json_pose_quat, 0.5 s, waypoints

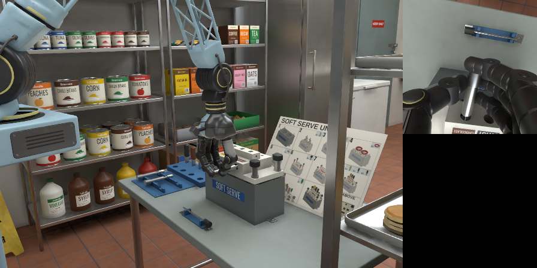R 555 -213 172, 3 -1 -100, 8 100 -1, 15, tips 0 -14 174, 30 1 173, 0 25 179, -30 18 179. Base. Camera -203 -892 527, 69 68 -23, 70 -72 -3
{"arm": {"position": [0.555, -0.213, 0.172], "rotation": [0.016, 0.042, 0.999, -0.003], "gripper": 0.015, "thumb": [0.000, -0.014, 0.174], "index": [0.030, 0.001, 0.173], "middle": [0.000, 0.025, 0.179], "ring": [-0.030, 0.018, 0.179]}, "base": [0.000, 0.000, 0.000]}

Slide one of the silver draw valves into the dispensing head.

{"arm": {"position": [0.560, -0.215, 0.172], "rotation": [0.015, 0.042, 0.999, -0.003], "gripper": 0.000, "thumb": [0.000, 0.009, 0.162], "index": [0.030, 0.001, 0.172], "middle": [0.000, 0.004, 0.172], "ring": [-0.030, 0.000, 0.171]}}
